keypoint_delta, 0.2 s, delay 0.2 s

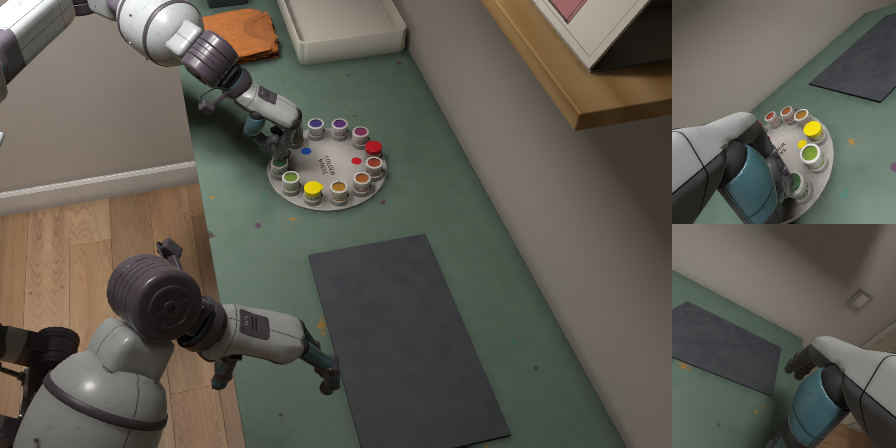R -82 860 494, 0 100 0, 100 0 6, 119, tips 21 -14 152, 30 130 154, 6 130 155. L -114 1024 1119, 3 100 0, -100 3 3, 0, tips 30 -54 100, 26 -56 153, 8 -54 93. Base. Camera 1088, 0 74 67, 100 0 0

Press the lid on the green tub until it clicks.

R502501501499499500499499500t500500500i500500500 L500498498495499502495500502t500499500i499496501m500500500 B500500500
